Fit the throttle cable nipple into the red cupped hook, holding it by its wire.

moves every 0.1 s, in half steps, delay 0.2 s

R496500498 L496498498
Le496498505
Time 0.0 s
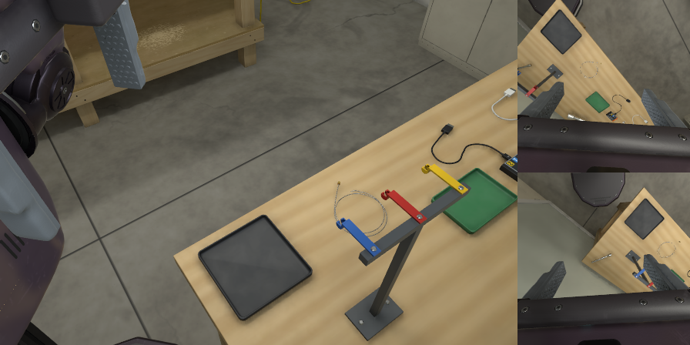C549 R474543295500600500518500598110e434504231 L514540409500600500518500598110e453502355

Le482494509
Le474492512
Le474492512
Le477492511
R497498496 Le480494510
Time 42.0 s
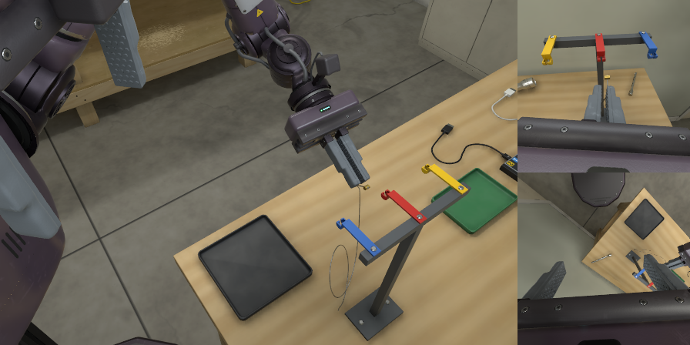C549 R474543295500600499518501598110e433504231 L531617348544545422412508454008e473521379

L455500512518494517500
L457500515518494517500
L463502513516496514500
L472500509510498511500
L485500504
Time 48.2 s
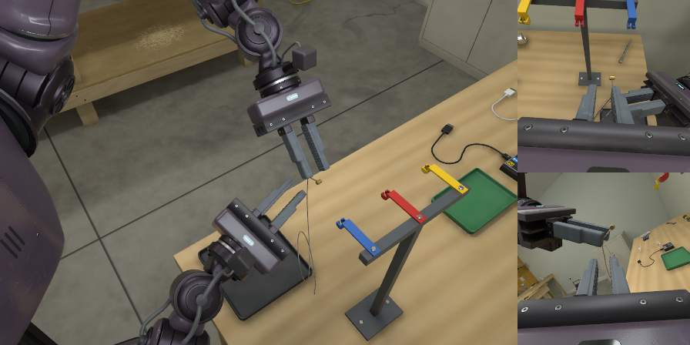C549 R511625352566483573571544445016e471606234 L518618352538567436414500449020e466510364

R507496508
R513494515
R516494518
R517494519
R516494518
R513494515
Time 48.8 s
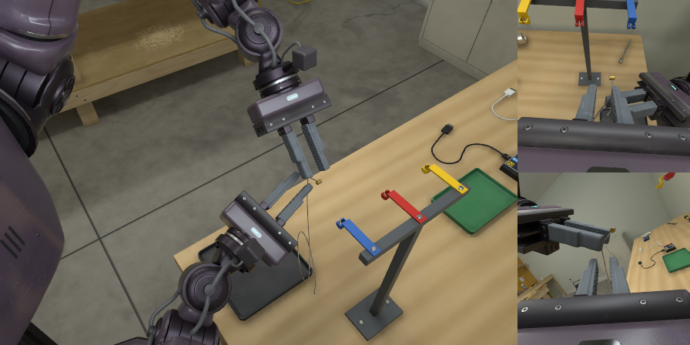C549 R515624356566483573571544445016e471605238 L518618352538567436414500449020e466510364

R509494509
R503496504
hold
hold
R496498498501502498495
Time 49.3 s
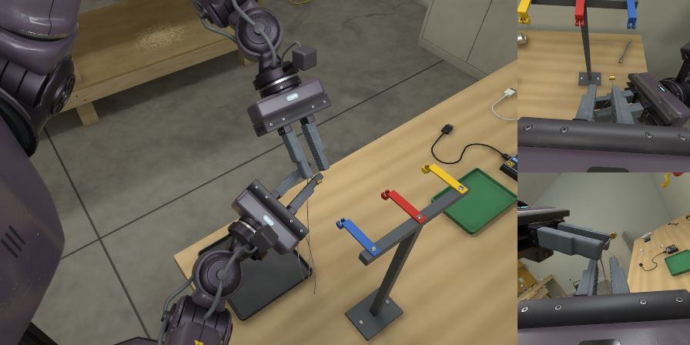C549 R518623359566483573571544445016e471605240 L518618352538567436414500449020e466510363

hold
R496498498500500500500
hold
R499498497500500500496
R499498497500500500497
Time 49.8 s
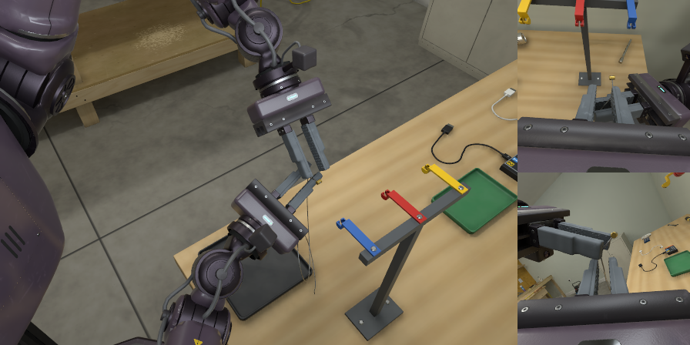C549 R518623359567482572571544445011e471606241 L518618352538567436414500449020e466510363

R496498498
R496498498500500500497
hold
hold
hold
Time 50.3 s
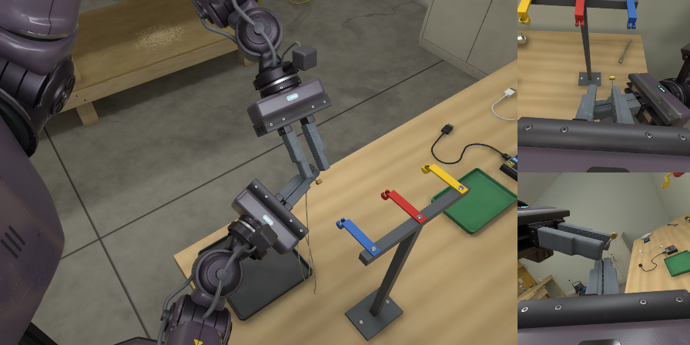C549 R518623359567483572571544445000e471606240 L518618352538567436414500449020e466510363

hold
hold
hold
hold
hold
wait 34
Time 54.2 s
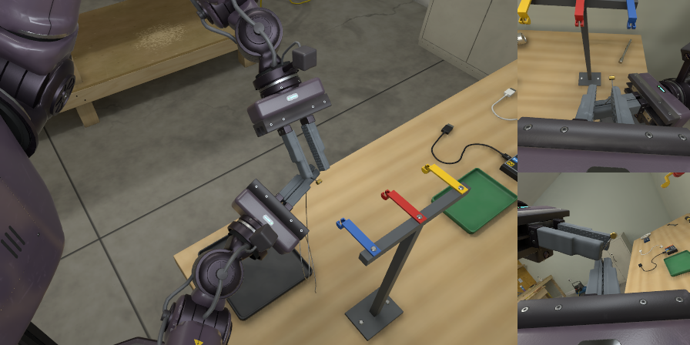C549 R518623359567483572571544445000e471606240 L518618352538567436414500449020e466510363

hold
hold
hold
hold
hold
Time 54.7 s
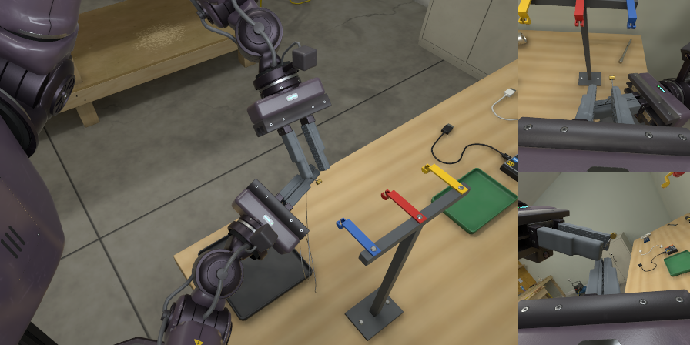C549 R518623359567483572571544445000e471606240 L518618352538567436414500449020e466510363

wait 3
R497500496492502498500
R499504493478508494500e512476497
R501506489470512493500
R502504490468512494500
R502504490468512494500
R501506489468512492500
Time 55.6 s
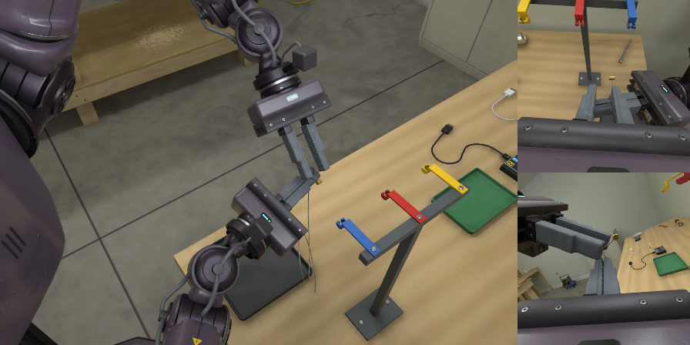C549 R519625358571492570569531434000e474600239 L518618352538567436414500449020e466510363

R501506489470510493500
R502506492478508496500
R503508495486506498500
R501508498
R500510500
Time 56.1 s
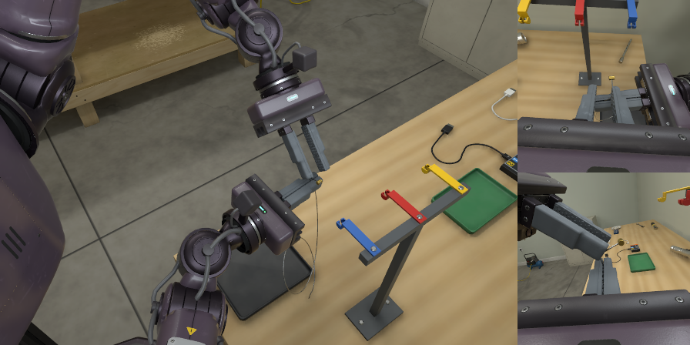C549 R520626356577505563563508423000e475595239 L518618352538567436414500449020e466510363

R500512500
R500512500
hold
hold
hold
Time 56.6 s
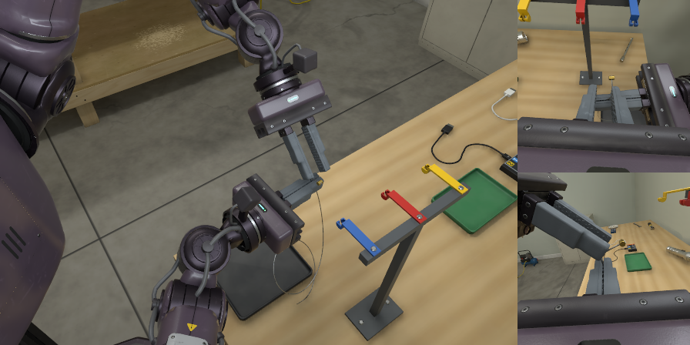C549 R520626357578505563563507422000e475596240 L519619353538567437414501449020e466510363

hold
R501512498
R504514500
R504518502
R504518502
R504518502
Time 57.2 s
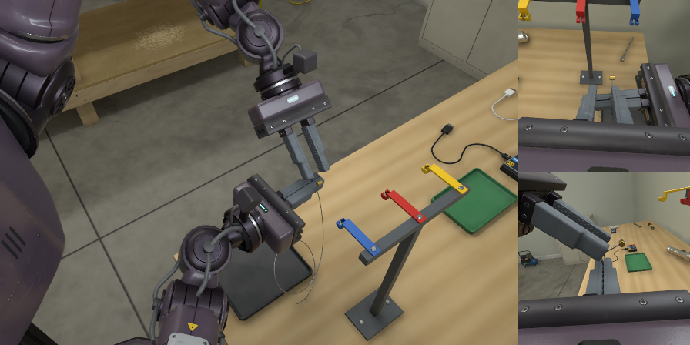C549 R521627357578505563562507422000e475596241 L519619353539568437414501449019e466510363

R505520503
R505518503
R505512503
hold
hold
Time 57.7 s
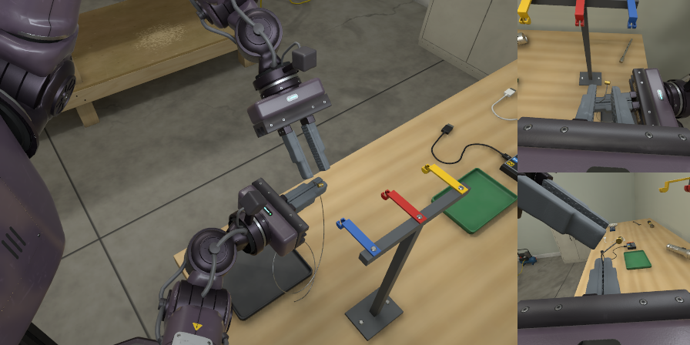C549 R522630358578506563562507422000e475598242 L518618352538567436414501449020e465510363

hold
R496498498
hold
hold
hold
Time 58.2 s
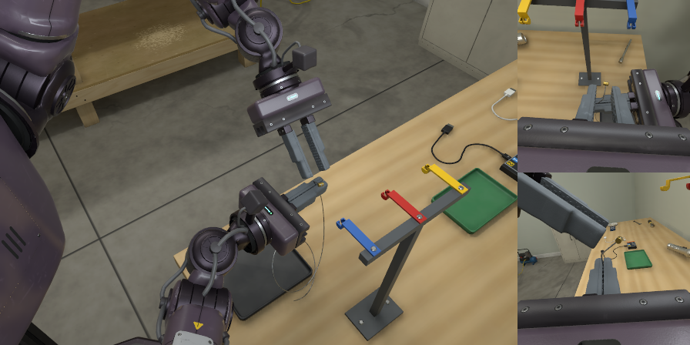C549 R522631358578506563562507422000e475598242 L518618352538567436414500449020e466510363

L496504498503502499493
L496508498504506497500
L495512497506508496500
L495514497506508496500
L499514493505506498500
L501512489
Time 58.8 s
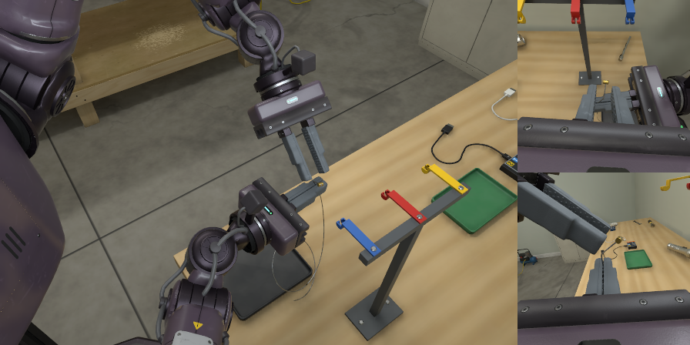C549 R522631358578506563562507422000e475598242 L518620352536568436412504453013e468511363

L500510491
L499506493501500498500
L500500496
hold
hold
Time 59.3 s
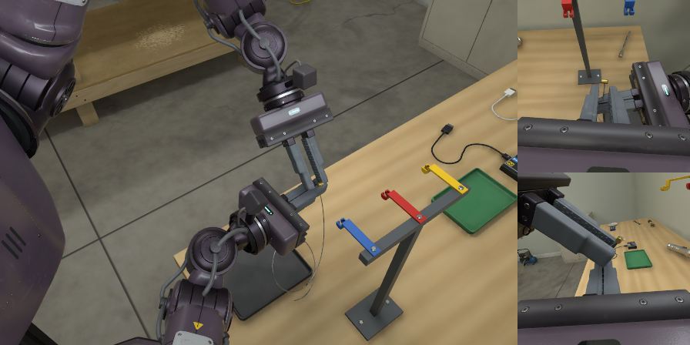C549 R522631358578506563562507422000e475598242 L519623350536569437411505455013e470513362

hold
L496498498500500500497
L496498498500500500496
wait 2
L496498498500500500497
hold
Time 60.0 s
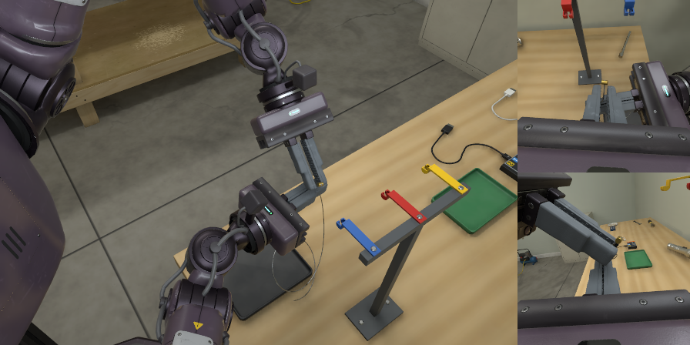C549 R522631358578506563562507422000e475598242 L519623350536569437411505455008e470513362

L496498498500500500497
hold
hold
hold
hold
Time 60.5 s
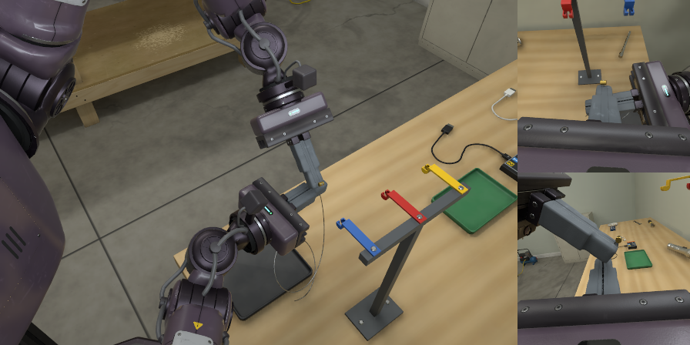C549 R522631358578506563562507422000e475598242 L519623350536569437411505455000e470513362

R496498500506496507500 L498498499499502497500
R492498503514492513500 L498498499495504496500e506506525
R491496505520488518500 L496498498494504495500
R488496507523484522500 L496498498493504492500
R487496505525484523500 L496498498493504492500
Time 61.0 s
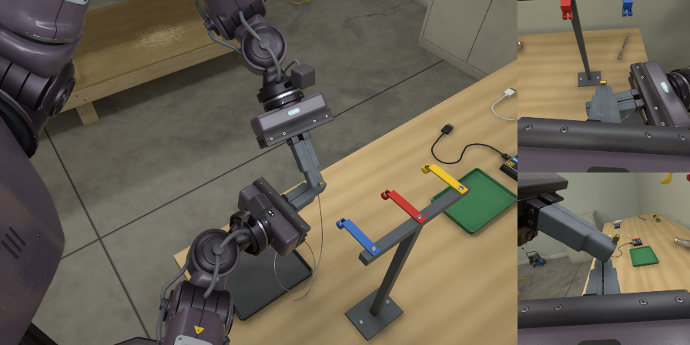C549 R521630359573507568565520427000e474599239 L519623350536566434410506457000e470513366

R489494506525484523500 L496498498493506492500
R489494504525484523500 L496496498491506491500
R489494506525484523500e495508487 L498498499493504492500
R489494506525484523500e496506489 L498498499493504492500e503514532
R488492503525484523500 L496496498493506492500e498514541
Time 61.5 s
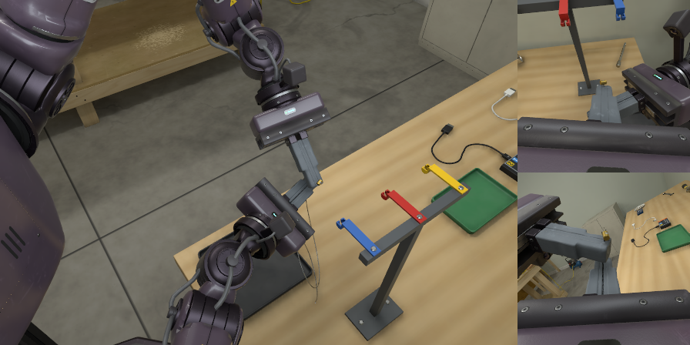C549 R519630361561505579567550446000e472603233 L519623350538558427409510461000e472517373

R488492501523486522500 L496496498493506492500e496514542
R488492501520488518500 L496498498493504492500
hold
R499498497497502496500 L497498496502500501500e496498503
R503500493488508488500 L497498496505498504500
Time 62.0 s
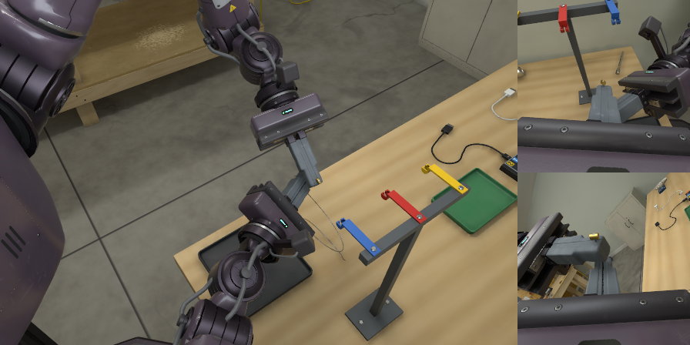C549 R517628362550500586562570464000e470605231 L518623351538550422408513464000e471520382

R502500492485508484500 L496498498505496504510
R500500496491506491500 L496498498504498502509
hold
L497500501502500501500
hold
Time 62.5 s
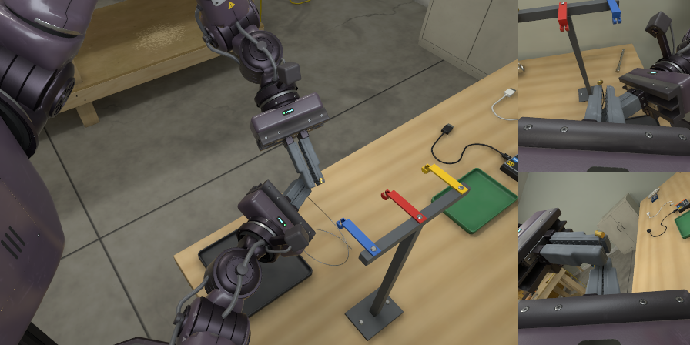C549 R518629361555502583565562455000e471604231 L518623350538554424408512463010e470518380

hold
hold
L497496496
hold
hold
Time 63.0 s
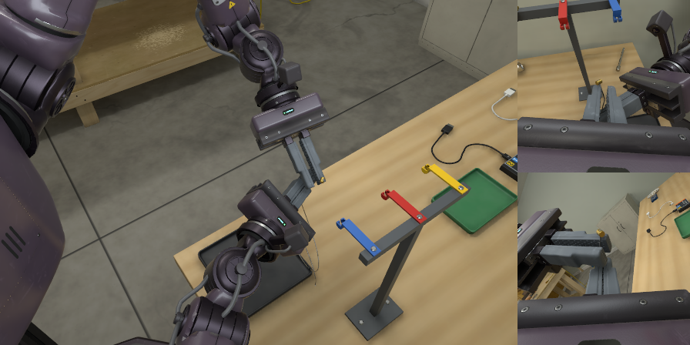C549 R518629361555502583565562455000e471604231 L518623350538554425408512463008e470518379

hold
hold
hold
hold
hold
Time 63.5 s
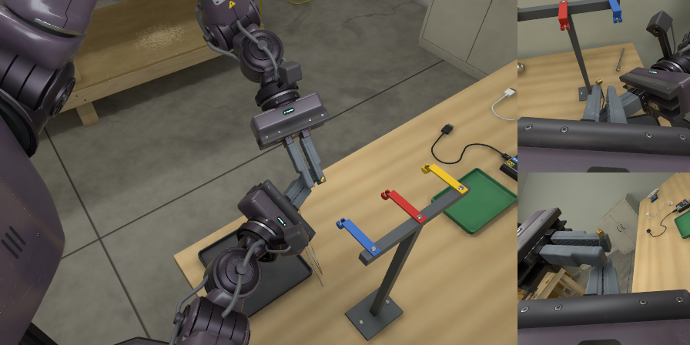C549 R518629361555502583565562455000e471604231 L518623350538554425408512463008e470518379

hold
hold
hold
hold
L496498498500500500497
hold
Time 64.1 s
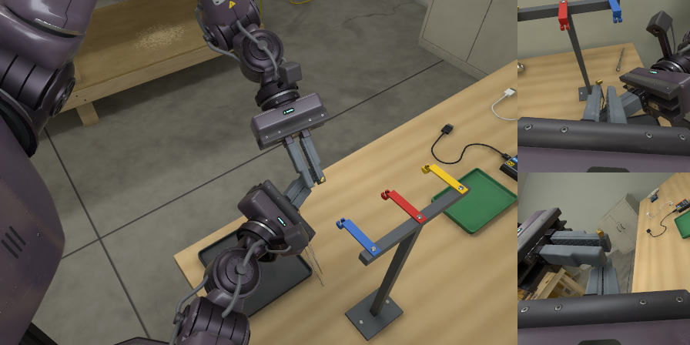C549 R518629361555502583565562455000e471604231 L518623350538554425408512463008e470518379

hold
hold
hold
L497498496500500500497
hold
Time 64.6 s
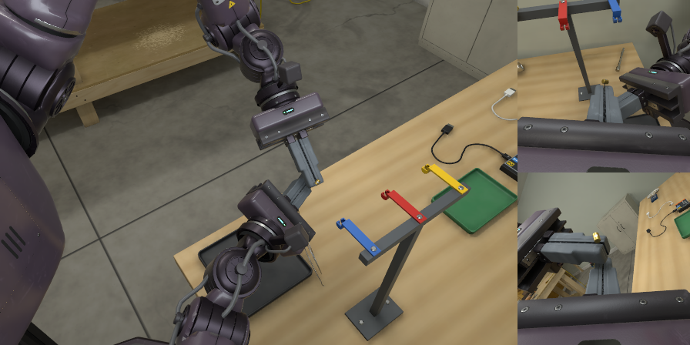C549 R518629361555503583565562455000e471604232 L518623350537554425408512463001e470518379

L496498498
hold
hold
hold
hold
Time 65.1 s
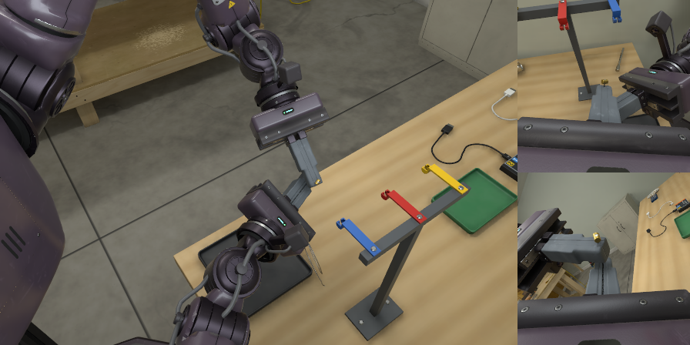C549 R518629361555503583565562455000e471604231 L518623350537554425408512463000e470518379

hold
hold
hold
hold
L499498497502502496500
L501496498503506493500
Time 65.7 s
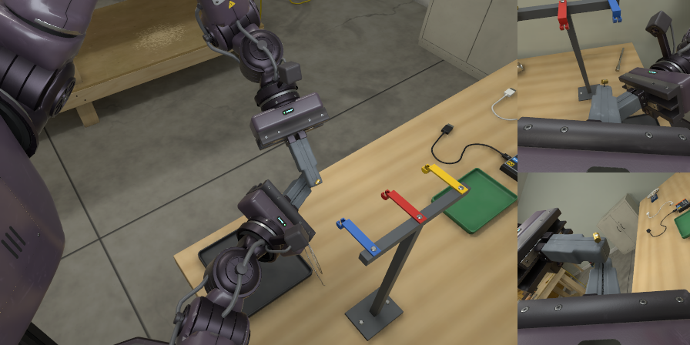C549 R518629362555503583565562455000e471604232 L518623350537554425408512463000e470518379

L502494496504510491500
L502494496504510491500
L504496497504510491500
L505496498505510489500
R496500500 L504494500505508489500
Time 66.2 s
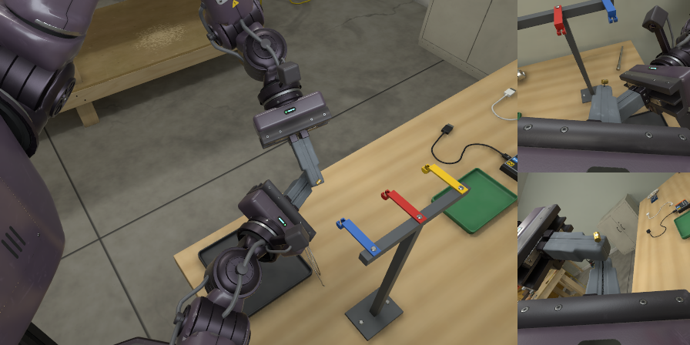C549 R518628361555502583565562455000e471604231 L519622350535555424406520471000e471518378

L503494499503508493500
hold
L499496497499500497500
L497496496496494503500
L493498497493488510500
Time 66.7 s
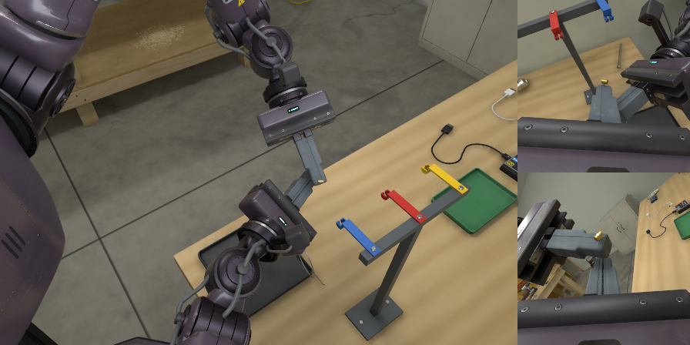C549 R518628361556502583565562455000e471604231 L520622351534555424406525476000e472519378

L489500495491484514500
L489500495491484514510
L493500497495490506509
L496498498499496502500
hold
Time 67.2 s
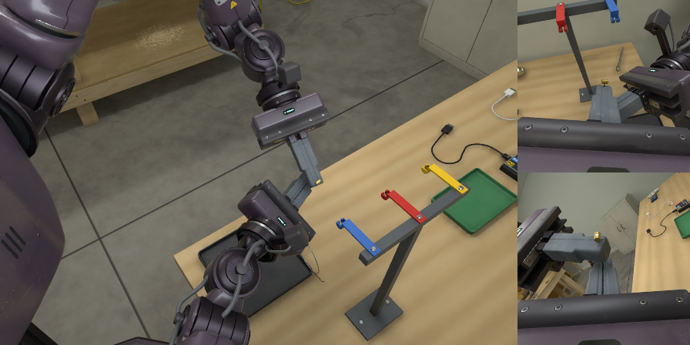C549 R518629361555502583565562455000e471604231 L518623350538554424408514464000e471518379

hold
hold
hold
hold
hold
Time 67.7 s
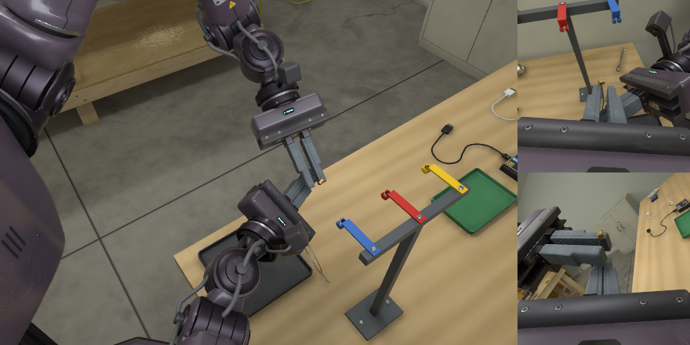C549 R518629362555503583565562455000e471604232 L519623350538554425408513464008e470518379

hold
hold
hold
hold
hold
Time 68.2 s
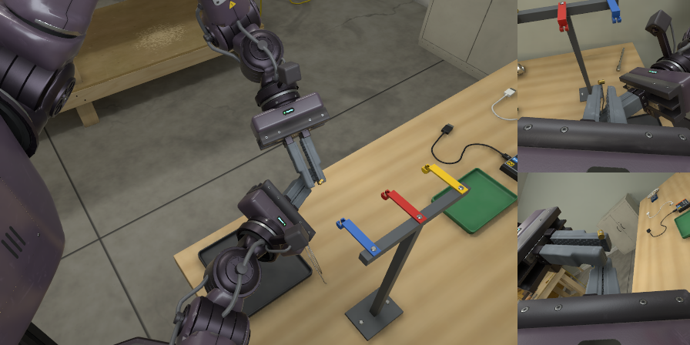C549 R518629362555503583565562455000e471604232 L519623350538554425408513464008e470518379

hold
L496500498499498502500
L496500500500496504500
L496500500501492507500
L497500501501490507500
L496500503500490509500
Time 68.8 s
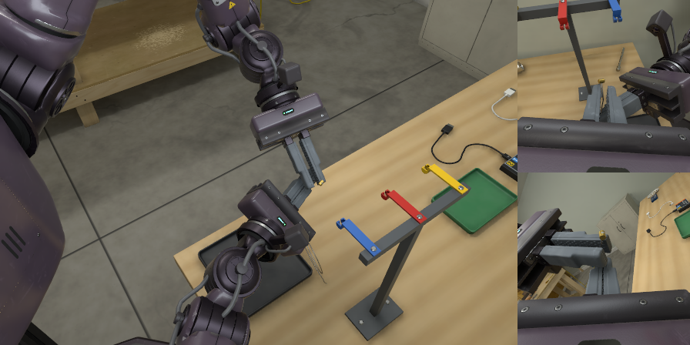C549 R518629362555503583565562455000e471604232 L518623351538555426408511461008e470517378

L496500503500492509500
L497500501501492507500
L496500500500494504500
hold
L498498499
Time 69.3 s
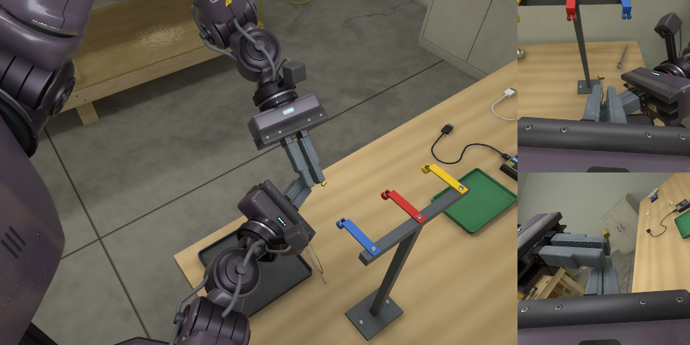C549 R518629362555503583565562455000e471604232 L518624351540558429411504454008e469516376

L498498499500500500497
hold
hold
hold
L496498498500500500497
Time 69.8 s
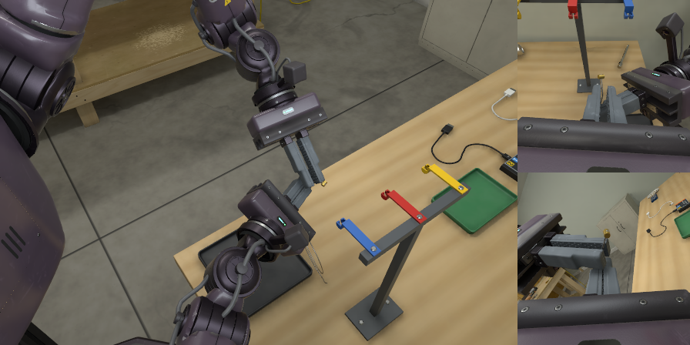C549 R518629362555503583565562455000e471604232 L518624352540558429412504453003e469516376

hold
hold
hold
hold
hold
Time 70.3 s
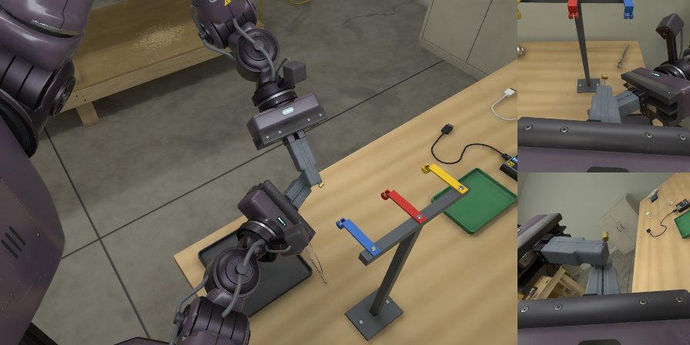C549 R518629362555503583565562455000e471604232 L518624352540558429412503453000e469516377

L496498498500500500516
hold
hold
hold
hold
hold
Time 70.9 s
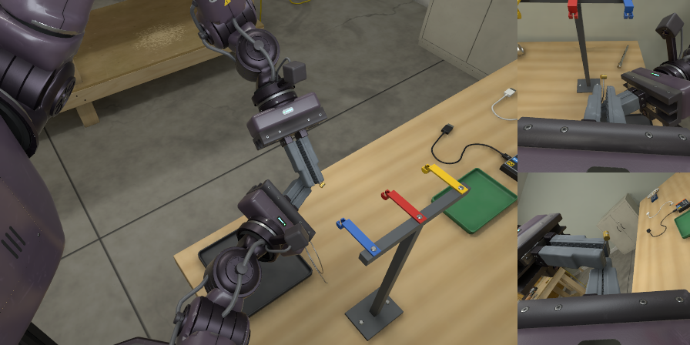C549 R518629362555503583565562455000e471604232 L518624352540558429412503453016e469516377

L499498497
L500500496
L499502493500500500495
L498500495
hold
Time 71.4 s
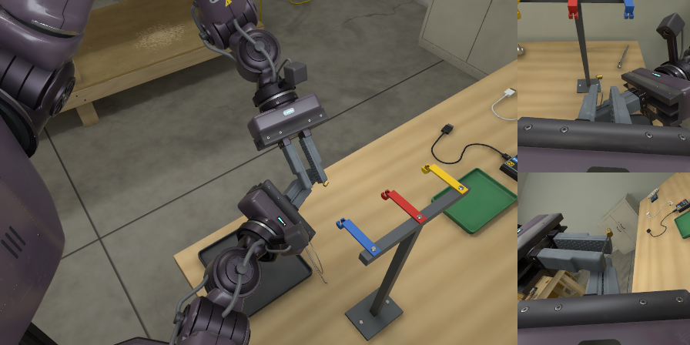C549 R518629362555503583565562455000e471604232 L518624351540558429412503453016e470516376

L496498498501500498497
hold
L498498499500500500497
hold
hold
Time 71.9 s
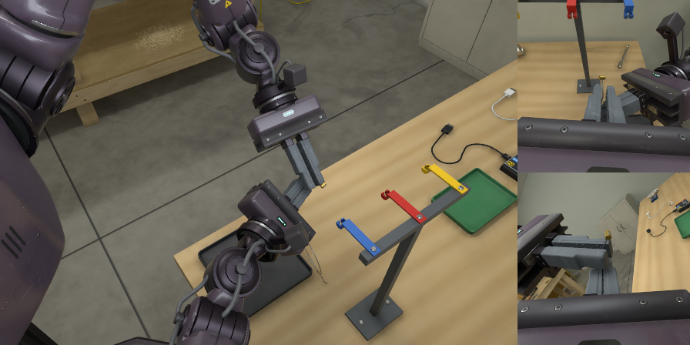C549 R518629362555503583565562455000e471604232 L518624351540558429412504453000e470516376

hold
hold
hold
hold
hold
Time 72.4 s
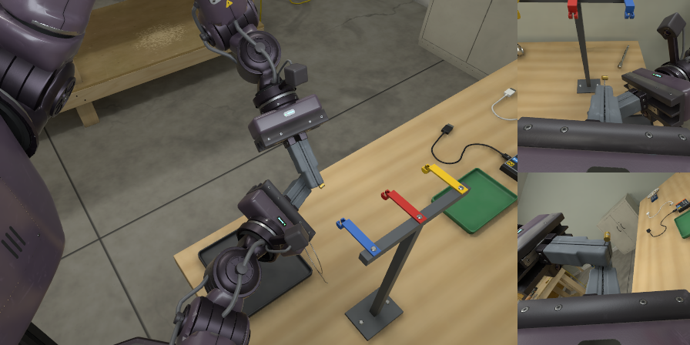C549 R518629362555503583565562455000e471604232 L519624351540558429412503453000e470516377

R497498496501500498512
hold
R498498499500500500500 L496498498
hold
hold
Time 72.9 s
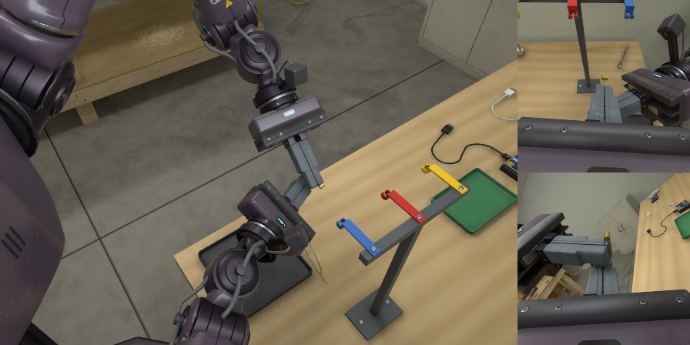C549 R518629361555502583565562455012e471604232 L518624351540558429412503453000e470516377

hold
hold
hold
R490498489
R484496477
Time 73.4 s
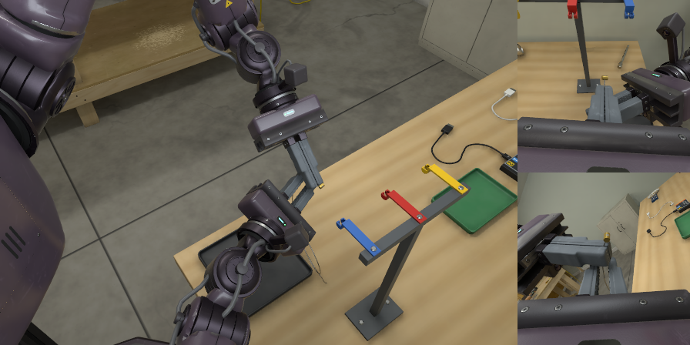C549 R518629362555502583565562455012e471604232 L518624351540558429412503453000e470516376

R480496468
R474498461
R467498453
R465496448 L499496497
R468498454 L506486496500498504500
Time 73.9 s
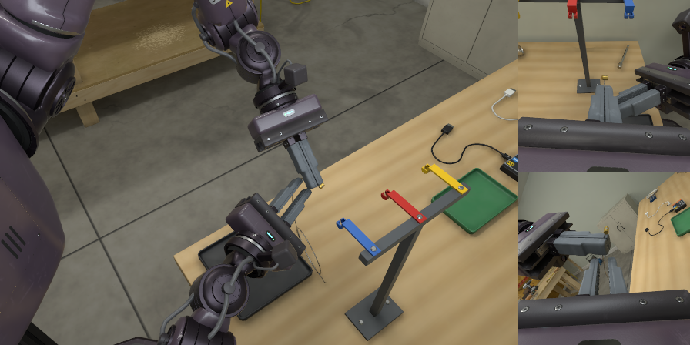C549 R512628353555502583565562455012e469603222 L518624351540558429412503453000e470516376

R475498464e492490470 L516476494499498511500
R485498480 L528466493499496517500
R494498493 L536458490497496521500e501490465
L538458485497496521500e505494467
L536466479499496517500e503496479
